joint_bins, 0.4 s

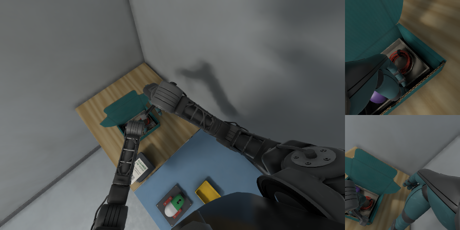R joints 20 12 -31 126 2 -105 33, 475 -98 326, 0 0 -100, 100 0 0, 96, tips 15 -12 123, 21 106 124, 4 106 125, -13 107 122. L joints 19 3 -42 74 7 -72 41, 476 0 26, -34 -6 -94, -94 3 34, 0, tips 16 -37 125, 21 -52 125, 4 -50 124, -12 -48 121. Torso joints 517. Base. Camera 207 -30 855, 31 -19 -93, -53 -85 0

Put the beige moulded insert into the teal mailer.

128 128 128 128 128 128 128 255 128 128 128 128 128 128 128 128 128 128 128 128 129 128 128 128 128 127 128 39 128 133 127 128 122 128 128 119 129 128 119 129 128 128 128 128
